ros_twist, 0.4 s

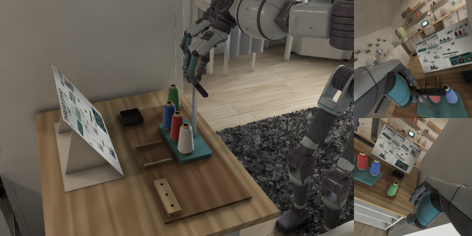R 435 -483 203, 1 0 -100, 92 -39 1, 31, tips 22 32 153, 33 84 155, 9 84 154. L 656 -203 267, 15 3 -99, -97 -21 -15, 15, tips 25 -41 152, 34 -78 155, 9 -76 154. Camera 1340 645 807, -49 -68 -54, -81 58 0

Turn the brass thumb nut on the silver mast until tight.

right_twist: {linear: {x: 0.000, y: 0.000, z: 0.000}, angular: {x: 0.00, y: 0.00, z: 0.00}}
right_gripper: {position: 0.031}
right_thumb: {thumb_x: 0.000, thumb_y: 0.000, thumb_z: 0.000}
right_index: {index_x: 0.000, index_y: 0.000, index_z: 0.000}
right_middle: {middle_x: 0.000, middle_y: 0.000, middle_z: 0.000}
left_twist: {linear: {x: 0.000, y: 0.001, z: 0.000}, angular: {x: 0.01, y: 0.00, z: -0.66}}
left_gripper: {position: 0.000}
left_thumb: {thumb_x: -0.003, thumb_y: -0.001, thumb_z: -0.001}
left_index: {index_x: 0.000, index_y: 0.002, index_z: 0.000}
left_middle: {middle_x: 0.000, middle_y: 0.000, middle_z: 0.000}
